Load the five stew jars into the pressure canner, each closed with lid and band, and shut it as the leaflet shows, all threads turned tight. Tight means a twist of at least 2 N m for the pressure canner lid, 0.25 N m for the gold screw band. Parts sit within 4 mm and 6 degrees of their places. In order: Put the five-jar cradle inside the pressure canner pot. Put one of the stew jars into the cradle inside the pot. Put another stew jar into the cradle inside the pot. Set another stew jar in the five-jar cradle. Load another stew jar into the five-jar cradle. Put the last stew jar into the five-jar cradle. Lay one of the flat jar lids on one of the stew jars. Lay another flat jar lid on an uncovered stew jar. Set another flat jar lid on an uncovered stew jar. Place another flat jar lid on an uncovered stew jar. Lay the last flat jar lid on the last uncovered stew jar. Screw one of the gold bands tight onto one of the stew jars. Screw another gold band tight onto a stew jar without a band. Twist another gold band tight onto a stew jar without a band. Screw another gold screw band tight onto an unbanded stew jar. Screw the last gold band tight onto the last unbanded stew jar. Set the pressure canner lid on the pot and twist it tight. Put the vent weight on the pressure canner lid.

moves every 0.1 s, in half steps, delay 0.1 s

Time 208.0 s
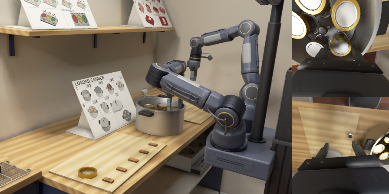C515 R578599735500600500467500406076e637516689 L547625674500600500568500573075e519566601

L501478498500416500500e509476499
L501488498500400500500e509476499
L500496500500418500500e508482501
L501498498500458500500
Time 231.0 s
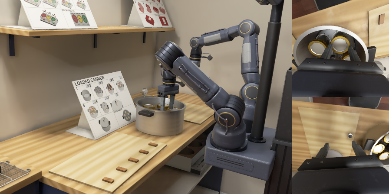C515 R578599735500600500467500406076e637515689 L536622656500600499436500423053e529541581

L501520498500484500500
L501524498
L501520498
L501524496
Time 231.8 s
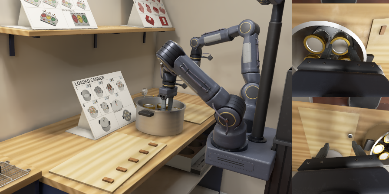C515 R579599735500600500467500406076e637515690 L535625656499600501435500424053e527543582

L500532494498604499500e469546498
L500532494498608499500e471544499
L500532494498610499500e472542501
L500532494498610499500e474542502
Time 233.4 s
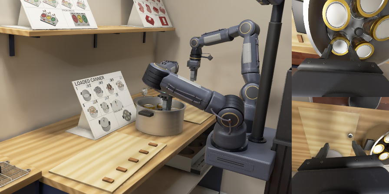C515 R579599735500600500467500406076e637516690 L536626656500600500555500583053e514566581

L497530495500522500500
hold
hold
hold
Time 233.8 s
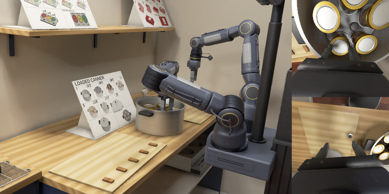C515 R579599735500600500467500406076e637516690 L536626656499600501567500574053e514566580

R490504505501506503460 L499512496
R476510515503512505460 L497490495
R457518528505520510460 L497450491500496500500
R444522536508528515500e451506507 L496414486500488500500e513460485
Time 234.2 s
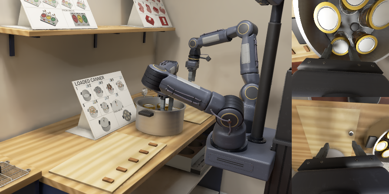C515 R573601738497600501459500409070e633517691 L535622655500600500566500575053e515564579

R436526542511534518460 L491418476500472500500
R430530547513536519500 L482446465500456500500
R431532549513538517500 L476470457500446500500
R429530551513538517500 L476484457500442500500
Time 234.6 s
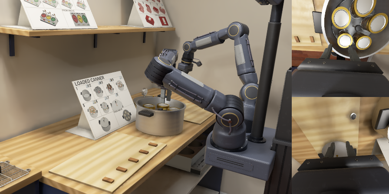C515 R559608748486598511437500422036e621520693 L532609649500600500543500590053e518556572

R428530552516538516500 L477492455500442500500e511484453
R433530552516536516500 L478494457500446500500
R431530549517536514500 L476494457500444500500
R433530550517536512500 L476494457500444500500
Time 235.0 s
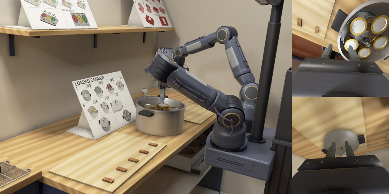C515 R543615761482594528417500445030e607526694 L526607639500600500496500600053e521551562

R432530554520536511500 L476494457500444500500
R435532559520536511500 L478492457500444500500e519482462
R437540566518534510500 L478492457500444500500
R445546573515528507500 L478492457500444500500
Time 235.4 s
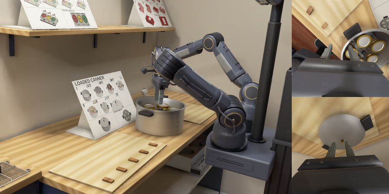C515 R530621772484589542407500465030e589538694 L521606631499600500461499592053e526546553

R459546569511516504500 L478492457500444500500
R473540563508508502500 L478492457498444499500
R485530548 L476492457498444499500e526484471
R491520533 L476492457500444500500e526486473
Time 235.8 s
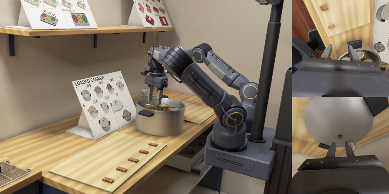C515 R523630784487587548404500472030e581553701 L516605622500600500428500569053e533541546

R495512522 L476492457500444500500
R498508512 L478492457500444500500
R500504506 L478492457500444500500
L478492457500444500500
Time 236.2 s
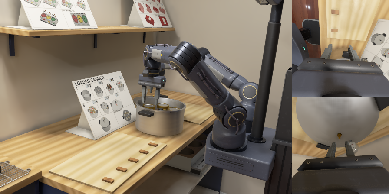C515 R522632788486587548404500472030e580557703 L510603612500600500404500529053e540537541

R503500499500502500500 L478492457500444500500e524486485
L478492457500444500500
L478492457500446500500
L476492457500444500500
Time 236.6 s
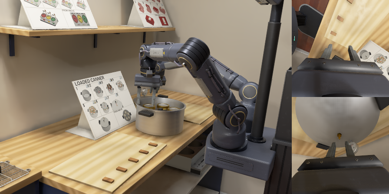C515 R522632788487587548404500473030e580558703 L506602605500600500400500493053e546533538

L476492458500444500500
L476492457500444500500
L478494457498444499500
L480492458498444499500e514494496
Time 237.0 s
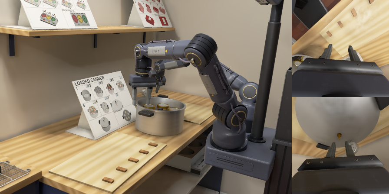C515 R522632788487587548404500473030e580558703 L500600595500600500414500450053e552530537

L481492462499448502500e510496495
L482492465499454502500
L487494475500468500500
L492498480500478500500
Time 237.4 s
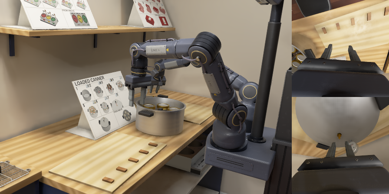C515 R522632788487587548404500473030e580558703 L496599588500600500432500427053e554528537

L495498488500486500500
L498496493500490500500
hold
hold
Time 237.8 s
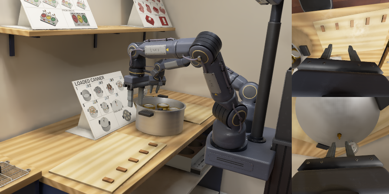C515 R522632788487587548404500473030e580558703 L495599587500600500437500423053e554528537

hold
hold
hold
L504500499
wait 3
R503510505
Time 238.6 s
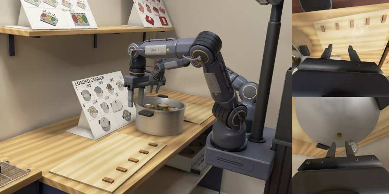C515 R522632788487587548404500473030e580558703 L496599587500600500437500423053e555528537

R503524509
R504532508
R501528503
R503522499
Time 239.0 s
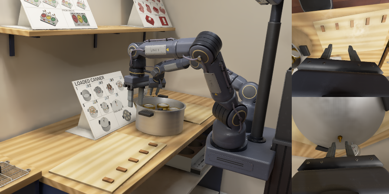C515 R522638789487587548404500473030e579561705 L496599587500600500437500423053e555528537

R503514499
R502506501
R502502501
hold
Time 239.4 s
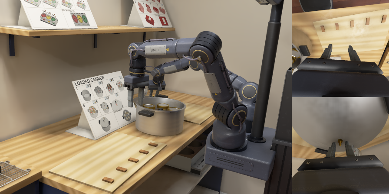C515 R522640789487587548404500473030e579562705 L496599587500600500437500423053e555528537

hold
hold
R503498499500500500470
hold
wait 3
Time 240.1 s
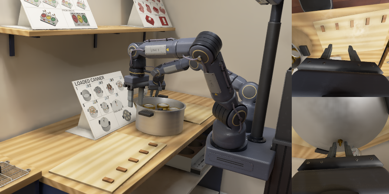C515 R522640789487587548404500473011e579562705 L496599587500600500437500423053e555528537

hold
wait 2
R502492501
R502480501
R503458499
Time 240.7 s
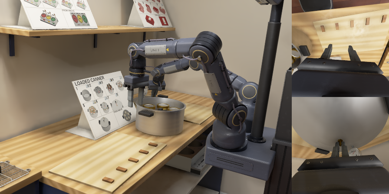C515 R523640789487587547404501473008e579562705 L495599587500600500437500423053e555528537

R503430499501498503500 L504498499
R501408485503494503500
R501396465502488501500
R498396442502478501500
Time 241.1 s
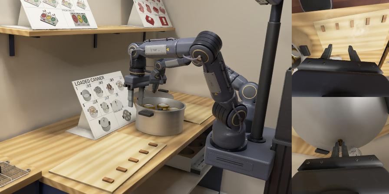C515 R522622785484587547406500467008e583552702 L496599587500600500437500423053e555528537

R501406425502470501500
R503422406500464500500
R501432399500462500500
R501446399499462502500
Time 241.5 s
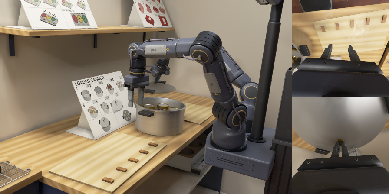C515 R523609768474587542415500447008e594534693 L496599587500600500437500423053e555528537

R502458398499462502500
R505470394500462500500
R504480392500462500500
R505488394500462500500
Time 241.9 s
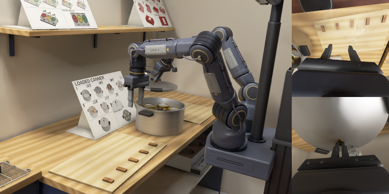C515 R523603747463587533433500425008e606523687 L496599587500600500437500423053e555528537

R505492392500460500500
R507492393500462500500
R506492391499462502500
R507494395499462502500
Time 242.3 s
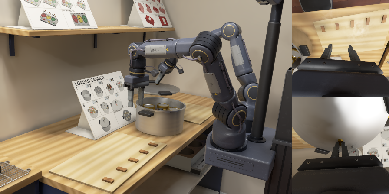C515 R524603722454587520461500408008e616518684 L496599587500600500437500423053e555528537

R506494391500460500500
R507494393500462500500e523490488
R508492391500462500500e520492490
R509492394500462500500e518496495 L503498499
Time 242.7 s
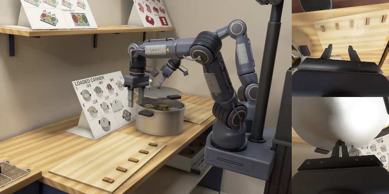C515 R525603699451587506488501401008e622515682 L496599587500600500437500423053e555528537

R511494396500462500500e513498498
R509494400497464501500
R509494413497470501500
R507492433499476502500
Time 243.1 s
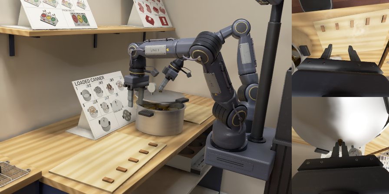C515 R526603681451587494511500401008e625515682 L496599587500600500437500423053e555528537

R507492452500482500500
R505492466500488500500
R505494478500492500500
R504494487499496502500
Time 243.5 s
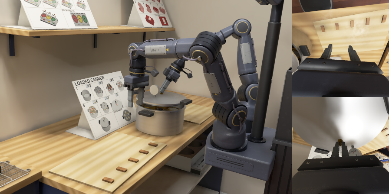C515 R527603673452587490521500402008e624515682 L496599587500600500437500423053e555528537

hold
hold
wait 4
R504492501499500502500
hold
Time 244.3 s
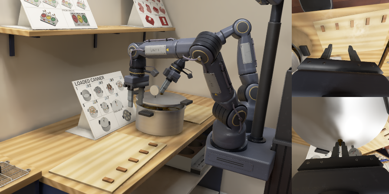C515 R527603672452587489521500402008e625515682 L496599587500600500437500423053e555528537

hold
hold
R504502501499498502500
R506512502499496502500
R505516504
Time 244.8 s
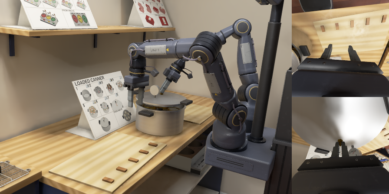C515 R527604672451587488523500403008e624515682 L496599587500600500437500423053e555528537

R504512501
R504510499500500500500
R504510499
R504508501500502500500
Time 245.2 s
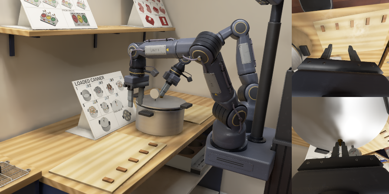C515 R527609673452587488523500403008e622516683 L496599587500600500437500423053e555528537

R504504501500504500500
R504500501
hold
hold
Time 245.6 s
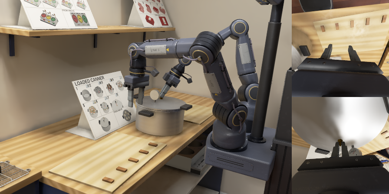C515 R527610673451587489522500402008e621516682 L496599587500600500437500423053e554528537

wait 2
R502506501500500500540 L502498501500500500531
R502506501500500500540
R502506501500500500540
R502506501500500500540
R502504501500500500540
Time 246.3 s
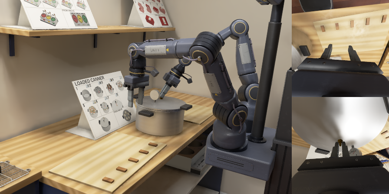C515 R527610673451587489522500402024e621516682 L496599587500600500437500423056e554528537

R503500499500500500540
R504498499500500500538
hold
hold
